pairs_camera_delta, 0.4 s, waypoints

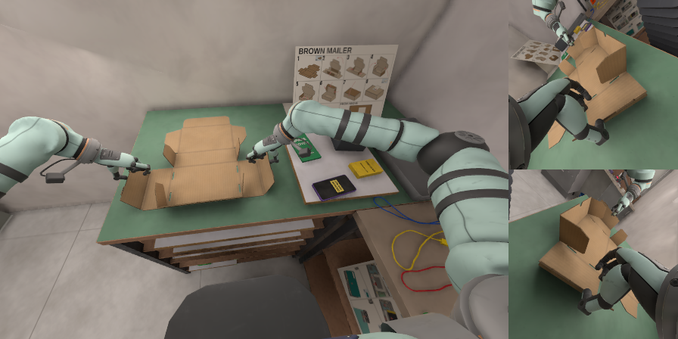R 27 -19 566, -3 59 81, -100 -1 -3, 27, tips 12 12 90, 13 67 91, 5 37 62. L -358 23 523, -3 60 80, -96 22 -19, 27, tips 13 -12 90, 13 -67 92, 5 -37 62. Base. Head -8 44. Camera 504, 2 -60 -80

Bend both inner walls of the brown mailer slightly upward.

R: position x=+16 y=+2 z=+9 rotation rx=-0.4 ry=-4.0 rz=+3.1 grip=-1 thumb thumb_x=+1 thumb_y=+1 thumb_z=-1 index index_x=+0 index_y=+1 index_z=+0 middle middle_x=+0 middle_y=+0 middle_z=+0 | L: position x=-17 y=+6 z=+6 rotation rx=+1.4 ry=+4.0 rz=-3.0 grip=-2 thumb thumb_x=+1 thumb_y=-2 thumb_z=-1 index index_x=+0 index_y=+0 index_z=+0 middle middle_x=+0 middle_y=+0 middle_z=+0 | base forward=+0 left=+0 turn_left=+0.0 | head pan=+0.1 tilt=+0.0
